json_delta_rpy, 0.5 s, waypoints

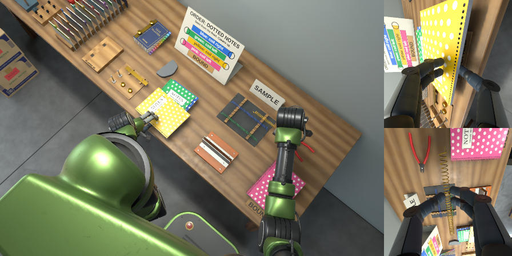R 612 55 208, -7 1 -100, -100 2 7, 8, tips 0 -14 145, 12 11 146, -12 12 146. L 362 515 50, 77 -4 -64, -64 4 -77, 24, tips 0 25 145, 12 -16 147, -12 -16 147. Base. Camera 93 43 1336, 26 23 -94, 65 -76 -1

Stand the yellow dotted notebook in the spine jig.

{"right": {"grip": 0.00, "thumb": {"thumb_x": 0.0, "thumb_y": 5.0, "thumb_z": -2.0}, "index": {"index_x": 0.0, "index_y": -4.7, "index_z": -1.5}, "middle": {"middle_x": 0.0, "middle_y": -5.0, "middle_z": -2.0}}, "left": {"position": {"x": 0.2, "y": -0.1, "z": 0.2}, "grip": 0.12, "thumb": {"thumb_x": 0.0, "thumb_y": 0.1, "thumb_z": 0.0}, "index": {"index_x": 0.0, "index_y": 9.8, "index_z": 0.1}, "middle": {"middle_x": 0.0, "middle_y": 9.8, "middle_z": 0.1}}, "base": {"forward": 0.0, "left": 0.1, "turn_left": 0.0}}
